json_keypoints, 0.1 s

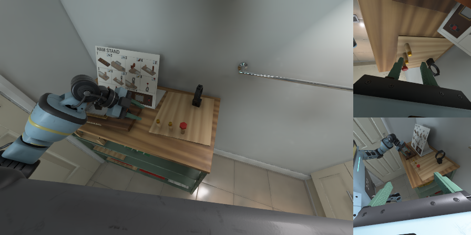R 328 -319 370, 36 82 -45, 90 -43 -6, 110. L 512 209 144, 30 -53 -79, 92 -7 40, 45. Base. Camera 180 8 529, 64 7 -77, 11 -99 0
{"right": {"points": [285.2, -417.2, 423.6, 269.9, -291.0, 374.0, 387.0, -346.9, 365.9]}, "left": {"points": [475.7, 272.4, 238.8, 541.5, 206.3, 156.6, 481.7, 211.1, 130.8]}, "base": [0.0, 0.0, 0.000]}

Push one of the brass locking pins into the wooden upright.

{"right": {"points": [285.3, -417.3, 423.5, 269.9, -291.1, 374.0, 387.1, -346.9, 366.0]}, "left": {"points": [494.1, 255.4, 217.5, 550.5, 188.5, 129.2, 486.5, 181.3, 118.0]}, "base": [0.0, 0.2, 0.000]}
